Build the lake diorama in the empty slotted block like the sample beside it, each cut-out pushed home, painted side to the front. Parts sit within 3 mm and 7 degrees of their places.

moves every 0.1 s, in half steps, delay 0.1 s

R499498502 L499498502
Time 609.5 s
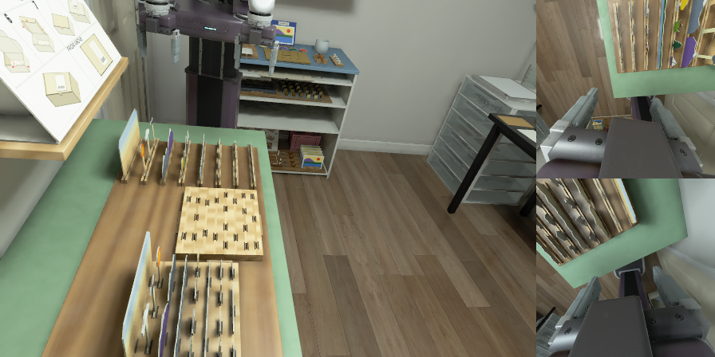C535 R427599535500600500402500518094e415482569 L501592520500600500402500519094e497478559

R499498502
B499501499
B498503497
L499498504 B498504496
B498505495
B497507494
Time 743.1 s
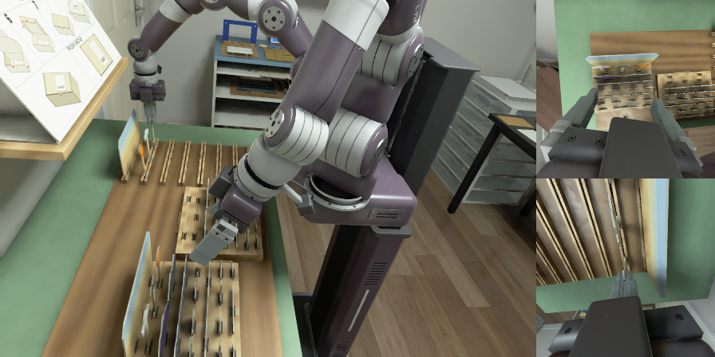C535 R425640509506600501401506490002e473538499 L488604355454589507516500599094e542500385

R561456444
R565468426500500500500
R563478415
R559484410499500502500
R556488407
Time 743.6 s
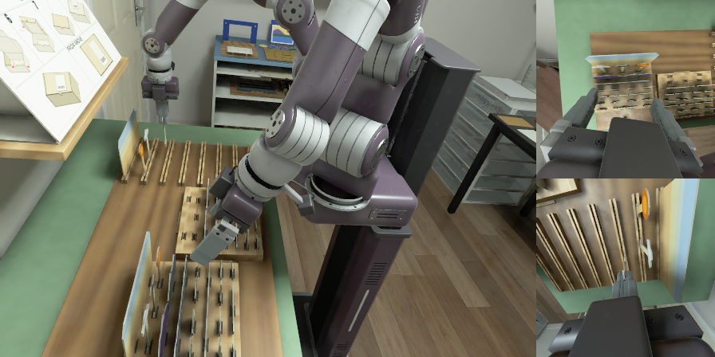C535 R439631492504600502401505490002e483524490 L488604355454589507516500599094e542500385

R555490405
R554492406497502501500
R552494405
R551494404
R551496404
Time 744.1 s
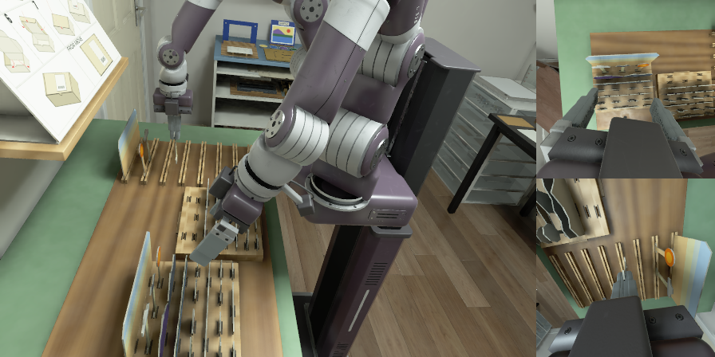C535 R453629468503600502400503491002e492517478 L488604355454589507516500599094e542500385

R551498404499500502500
R549500403
R547502402
R546504404497500501500
R545506405
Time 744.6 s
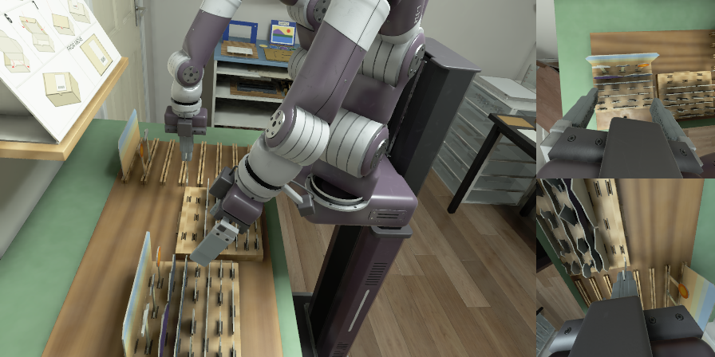C535 R465629443501600502400501491002e499516464 L489604355454589507516500599094e542500385

R544510407
R538518424
R525530452
R513528477
R503516492
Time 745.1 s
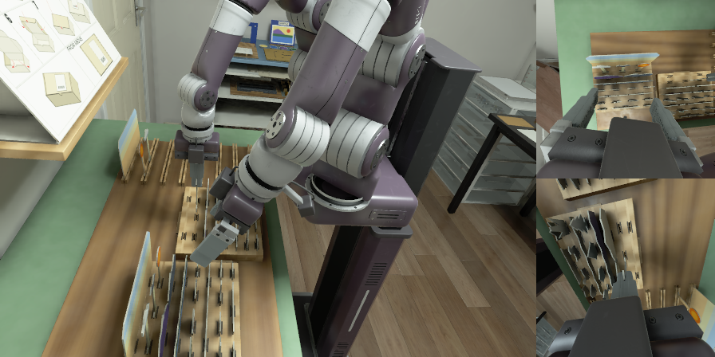C535 R474634425501600502400501491002e503519452 L489604355454589507516500599094e542500385

hold
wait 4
R501498503
hold
hold
hold
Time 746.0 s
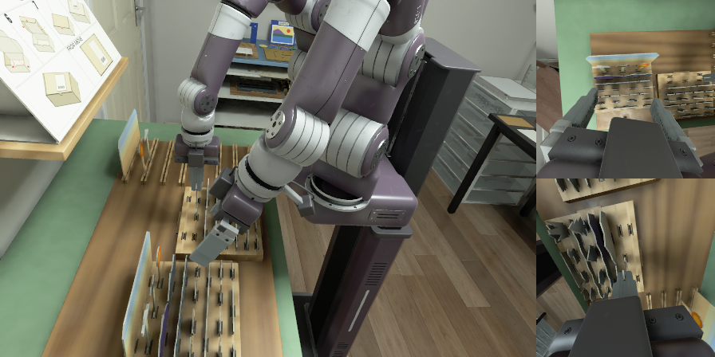C535 R474636424501600501400501491002e502521451 L488604355454589507516500599094e542500385

R501508503
R501516503499498502500
R502520501
R502516501
R500516500
R501520503
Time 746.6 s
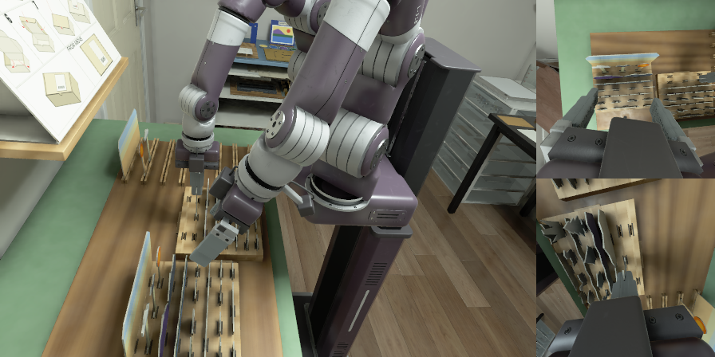C535 R474639424500600501400500490002e501523450 L488604355454589507516500599094e542500385

R501522503
R501522503
R501512503
R501506503
hold
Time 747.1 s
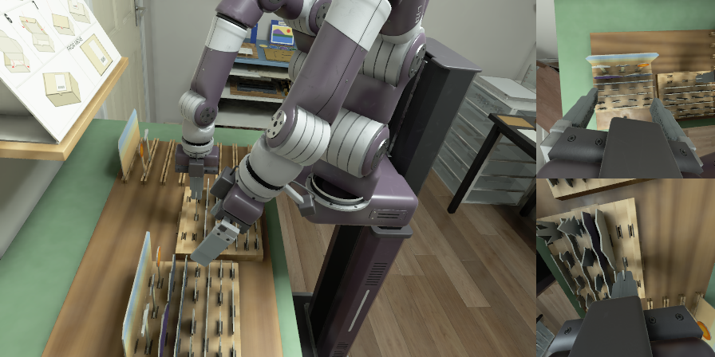C535 R474642424500600501400500490002e499525449 L489604355454589507516500599094e542500385

hold
hold
R501506503500500500540
R501506503500500500540
R499502502500500500527
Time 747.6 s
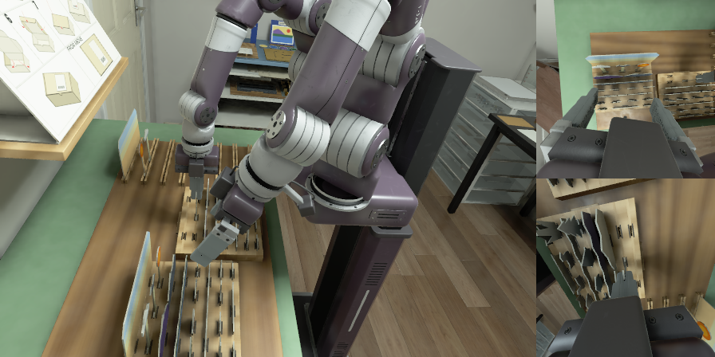C535 R474643424501600501401501490016e499525449 L489604355454589507516500599094e542500385

R502498501
R502494501
R503474502
R498452506
R478442526
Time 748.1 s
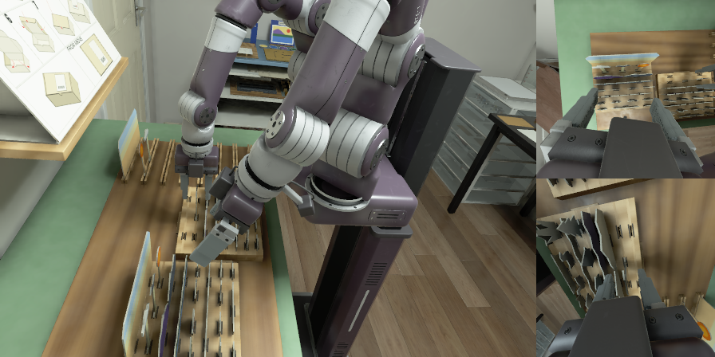C535 R474641424501600501401501490043e500524449 L488604355454589507516500599094e542500385

R453444550499500502500
R435460570
R426476581501502503500
R421486584501502506500
R421490584
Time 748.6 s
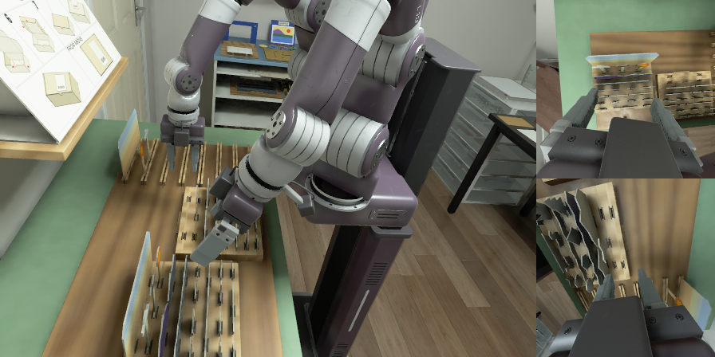C535 R460629439499600500400499491043e497518463 L488604355454589507516500599094e542500385

R421494584501500506500
R421498584
R421504584501500506500
R423514581501500506500
R437536567501500506500
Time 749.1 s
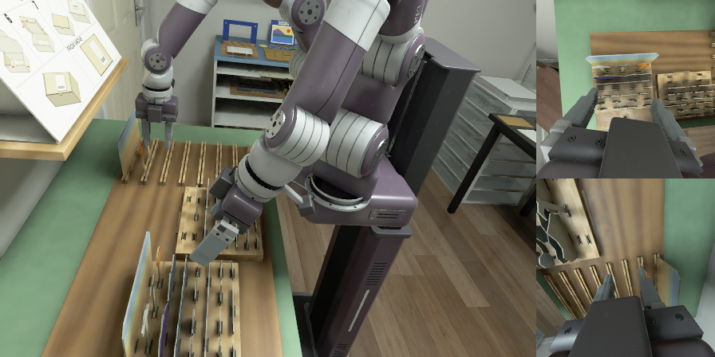C535 R441629458497600499400497491043e489520472 L488604355454589507516500599094e542500385

R458558546
R479566525
R495558508
R502534501
R502512501501500503500
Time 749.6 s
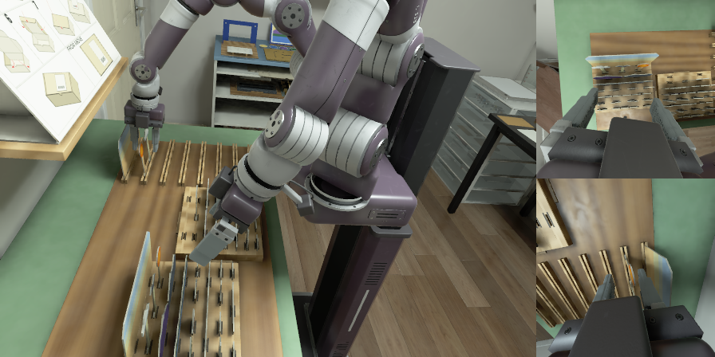C535 R431642468495600500401495491043e479531476 L488604355454589507516500599094e542500385

R502500501
hold
R502500501500500500460
R502500501500500500460
R502498501500500500460
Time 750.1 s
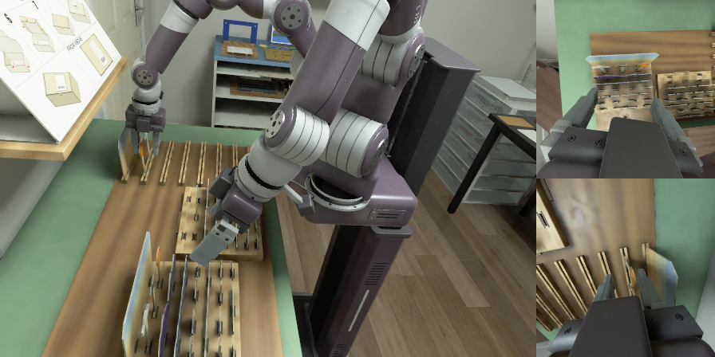C535 R431643468494600500401494491042e478532476 L488604355454589507516500599094e542500385

R502498501500500500490
R502494501
R503472499
R510450495
R539440477
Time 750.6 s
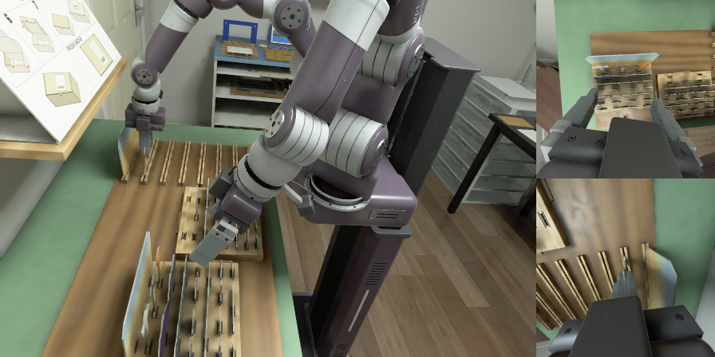C535 R431641468494600500401494491002e479531476 L488604355454589507516500599094e542500385

R568444458499500497500
R588458445501500496500
R597472439500500493500
R600484439500500493500
R600492439500500493500
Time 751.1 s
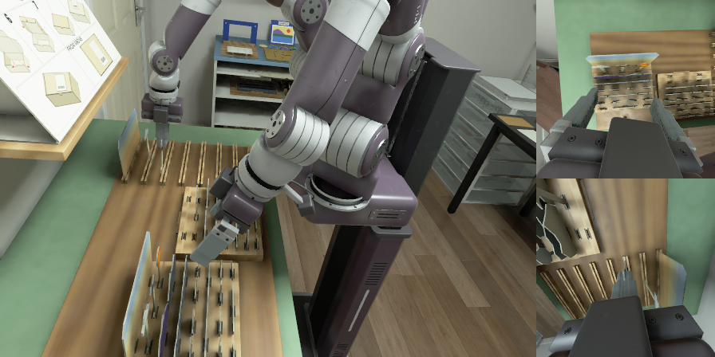C535 R448629457496600500401496491002e492518471 L489604355454589507516500599094e542500385

R598502438500500493500
R593510441498500492500
R570526459
R539534477
R517526492
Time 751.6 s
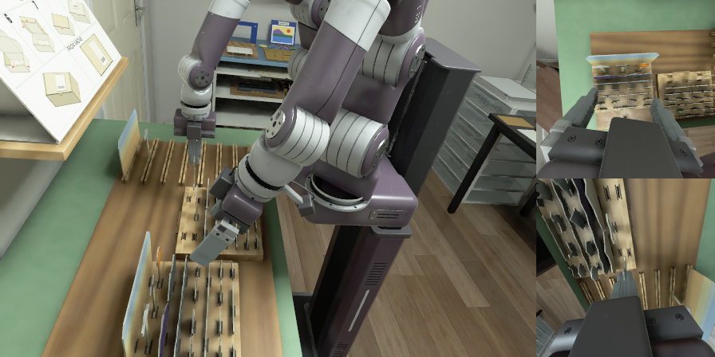C535 R470631443500600501400500491002e502515463 L489604355454589507516500599094e542500385

hold
R502502501
R502500501
hold
hold
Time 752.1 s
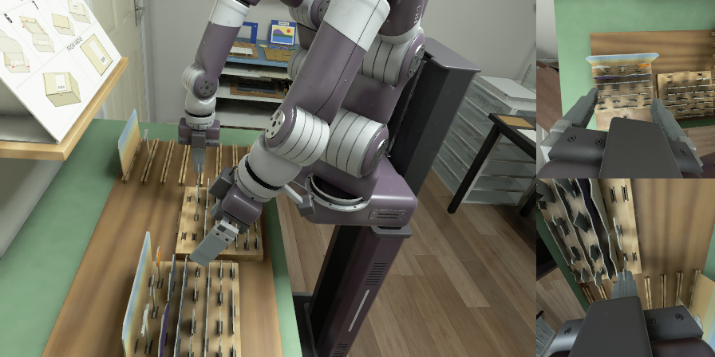C535 R472634442501600500400501491002e501517461 L488604355454589507516500599094e542500385

R500506500
R500516500
R502518501
R502516501
R502518501
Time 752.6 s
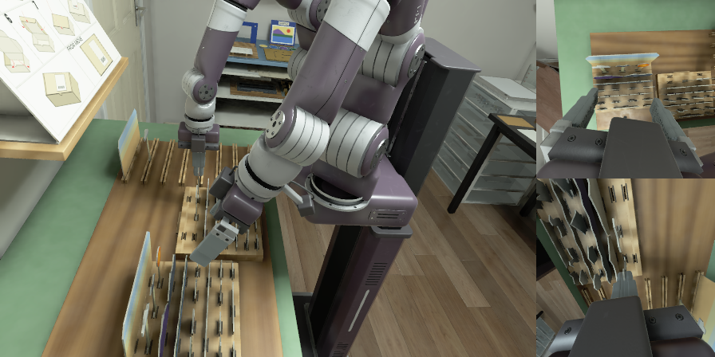C535 R472637441501600500400501491002e500519460 L488604355454589507516500599094e542500385

R502520501
R502520501
R501520503
R501512503
R502502501
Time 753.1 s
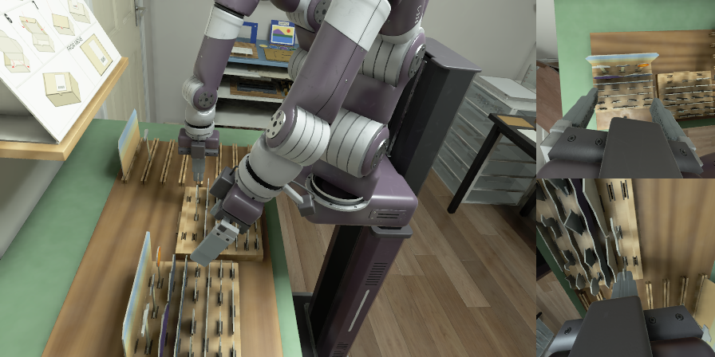C535 R472641441501600500400501491002e497521459 L489604355454589507516500599094e542500385

hold
hold
hold
R501502503499498502540
R501502503499498502540
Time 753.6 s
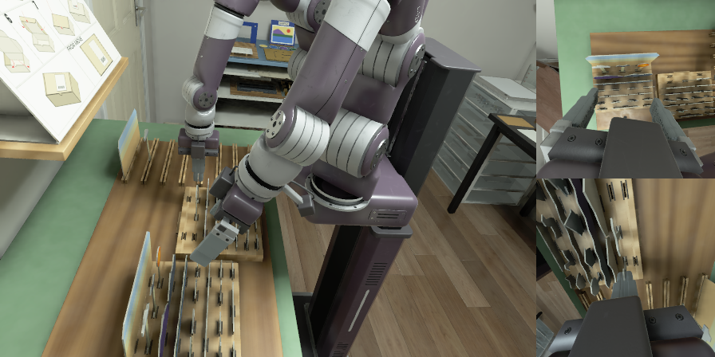C535 R472641441501600500400501491006e498521459 L489604355454589507516500599094e542500385

R502500501500500500523
R502498501
R502494501
R502472501
R497450505
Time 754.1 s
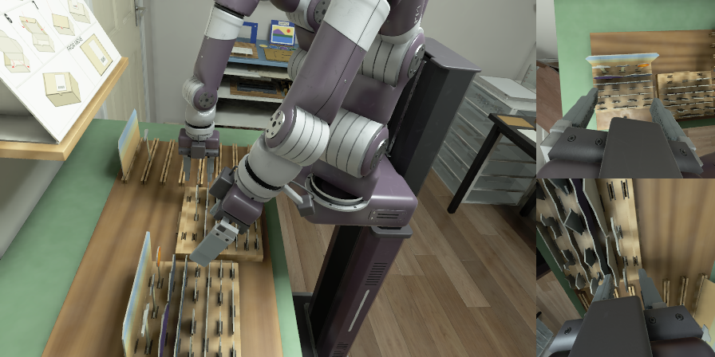C535 R472641441501600500400501490045e498521459 L488604355454589507516500599094e542500385

R477442528
R455448554499500502500
R435462574501500503500
R424476584501500503500
R420488589502500504500
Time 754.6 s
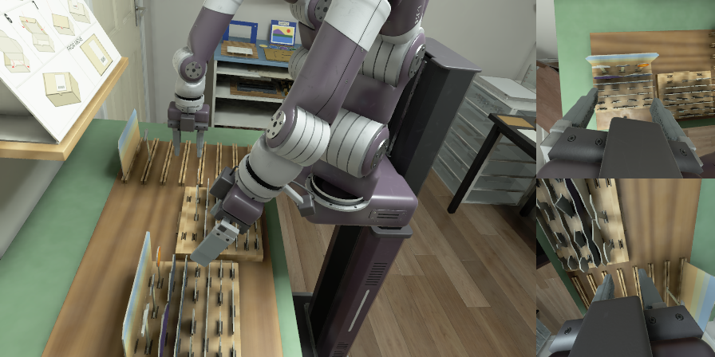C535 R462629453500600500400499490045e500514468 L489604355454589507516500599094e542500385

R420492589501500506500
R422496590501500506500
R422500590501500506500
R420506589
R423514586504502505500
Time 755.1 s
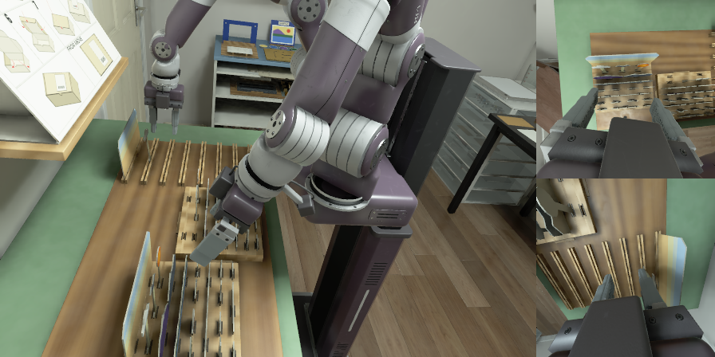C535 R442627475497600499401496490045e491518480 L488604355454589507516500599094e542500385

R438538569
R456560550501500506500
R478568526
R493560510
R501536503
